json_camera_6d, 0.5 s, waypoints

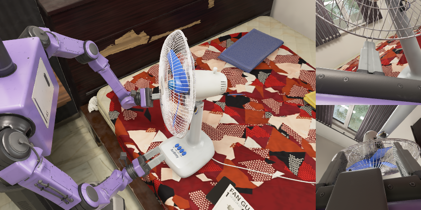R 7 209 1319, 84 -54 7, -18 -16 97, 94. L 33 -47 1528, 93 -11 -35, 6 99 -14, 0. Base. Camera 1361, -6 -68 -73
{"right": {"position": [0.007, 0.209, 1.319], "rotation": [0.513, 0.827, 0.229, -0.178, -0.159, 0.971], "gripper": 0.094}, "left": {"position": [0.033, -0.047, 1.528], "rotation": [-0.366, -0.107, -0.925, 0.064, 0.988, -0.140], "gripper": 0.000}, "base": [0.000, 0.000, 0.000]}

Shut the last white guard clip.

{"right": {"position": [0.007, 0.209, 1.319], "rotation": [0.515, 0.826, 0.229, -0.177, -0.158, 0.971], "gripper": 0.094}, "left": {"position": [0.052, -0.049, 1.526], "rotation": [-0.364, -0.106, -0.925, 0.065, 0.988, -0.139], "gripper": 0.000}, "base": [0.000, 0.000, 0.000]}
